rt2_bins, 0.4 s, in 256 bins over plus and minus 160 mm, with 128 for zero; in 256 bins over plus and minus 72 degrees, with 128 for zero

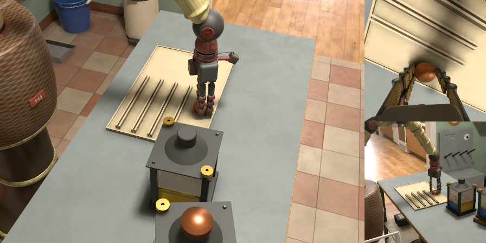R 629 254 32, 1 0 -100, -63 77 -1, 54. Base. Camera 977 -569 881, -31 62 -72, 88 47 2

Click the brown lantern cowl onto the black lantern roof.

0 128 128 130 128 128 128 169 128 128 128
